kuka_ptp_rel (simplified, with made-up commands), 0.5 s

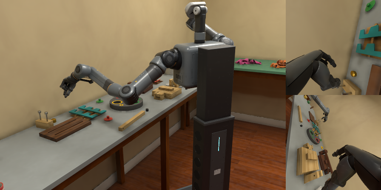R joints 127 9 141 108 -69 -106 -163, 507 -268 259, 52 25 -82, 15 91 38, 69, tips 17 -13 122, 29 101 125, 6 44 75, -13 40 67. L joints -16 53 34 97 35 -58 -18, 413 754 192, 0 55 -83, -99 -13 -9, 22, tips 17 -20 123, 26 -73 125, 6 -44 75, -13 -40 67. Torso joints 747. Base. Camera -1303 942 712, 88 -37 -31, -40 -92 -4

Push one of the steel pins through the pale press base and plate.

R: PTP_REL {A1 -0.06, A2 0.06, A3 -0.02, A4 -0.05, A5 -0.02, A6 -0.03, A7 -0.01}
R: GRIP(68.5)
L: PTP_REL {A1 9.73, A2 3.05, A3 -2.52, A4 -22.63, A5 -9.70, A6 9.68, A7 4.50}
